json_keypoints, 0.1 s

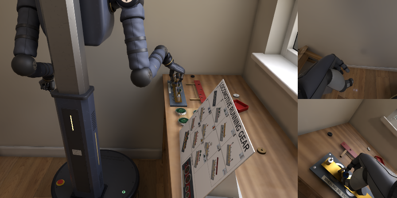R 305 -436 802, 0 0 -100, 32 -95 0, 8, tips 15 29 124, 16 60 125, 7 45 63, -10 42 56, -22 41 51. L 204 317 706, 0 0 -100, -70 -72 0, 10, tips 15 -29 124, 15 -64 126, 6 -44 74, -10 -40 66, -22 -39 59. Base. Camera -1017 -492 1418, 86 14 -49, 17 -99 1
{"right": {"points": [304.8, -435.7, 921.6, 300.3, -422.7, 801.5, 309.5, -449.4, 801.6], "thumb": [14.8, 29.2, 124.0], "index": [15.5, 60.1, 125.4], "middle": [6.6, 44.6, 62.7], "ring": [-10.5, 42.1, 56.0], "little": [-21.8, 41.0, 51.1]}, "left": {"points": [204.0, 317.4, 826.3, 193.4, 306.3, 706.4, 214.3, 327.7, 706.3], "thumb": [14.8, -29.0, 124.1], "index": [15.0, -64.2, 125.6], "middle": [6.0, -43.7, 74.5], "ring": [-10.0, -40.3, 66.0], "little": [-21.6, -38.8, 59.5]}, "base": [0.0, 0.0, 0.000]}

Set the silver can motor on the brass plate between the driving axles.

{"right": {"points": [305.2, -436.7, 920.5, 302.1, -427.6, 800.5, 308.6, -446.5, 800.5], "thumb": [16.7, 44.5, 119.3], "index": [17.4, 46.7, 120.7], "middle": [6.5, 44.6, 62.6], "ring": [-10.7, 42.3, 55.6], "little": [-21.4, 41.0, 51.2]}, "left": {"points": [203.8, 317.4, 826.6, 193.2, 306.3, 706.7, 214.1, 327.8, 706.6], "thumb": [14.8, -28.5, 124.2], "index": [15.2, -63.9, 124.7], "middle": [5.9, -43.7, 73.7], "ring": [-10.0, -40.3, 66.1], "little": [-21.3, -39.1, 59.0]}}
